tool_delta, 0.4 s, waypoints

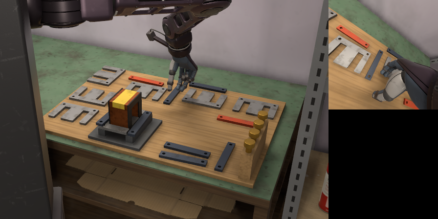R 40 628 1185, -23 92 -31, 53 39 75, 46, tips 12 10 105, 20 68 105, 6 69 105, -8 34 55, -18 32 50. Base. Camera 700, 1 51 86, 100 -1 0

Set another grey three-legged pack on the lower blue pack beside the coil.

R476532491488522563499t500500500i500500500r500501499l500500499 B500500500
